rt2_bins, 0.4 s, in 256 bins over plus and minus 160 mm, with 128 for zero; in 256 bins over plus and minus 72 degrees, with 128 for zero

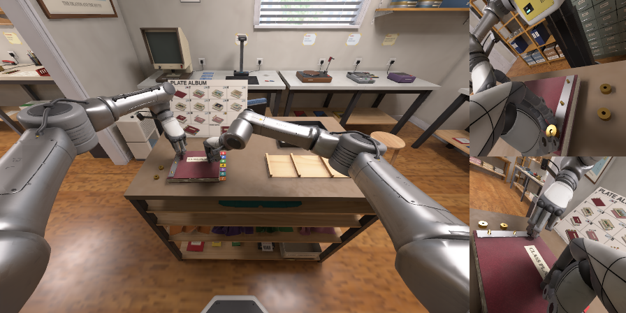R 634 108 43, 0 19 -98, 76 63 12, 0, tips 22 48 87, 18 54 135, 7 47 80, -11 44 72. L 688 260 52, 1 1 -100, 71 70 1, 17, tips 16 -32 134, 26 -65 136, 7 -65 136, -11 -47 60. Base. Head 0 42. Camera 139 0 518, 74 0 -67, 0 -100 0

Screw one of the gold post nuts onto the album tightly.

0 128 128 128 128 128 128 255 128 128 128 128 128 128 128 128 128 128 128 128 127 128 129 128 129 208 167 127 137 128 128 118 128 128 120 128 128 130 134 128 128 128 128 128
